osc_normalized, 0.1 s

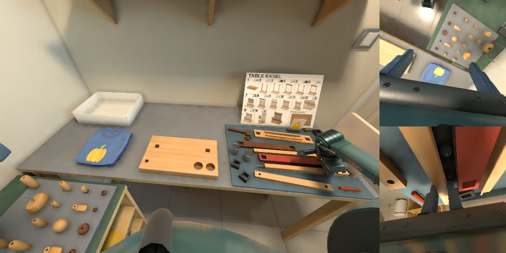R 341 -655 28, -14 -48 -87, 96 -28 0, 19. L 290 300 409, 0 0 -100, 0 100 0, 110. Base. Camera 112 -15 575, 74 -13 -66, -17 -99 0

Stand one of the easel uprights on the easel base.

[0.019, 0.078, 0.058, 0.010, -0.001, 0.001, 0.99, 0.000, 0.000, 0.000, 0.000, 0.000, 0.000, -1.00, 0.000, 0.000, 0.000]
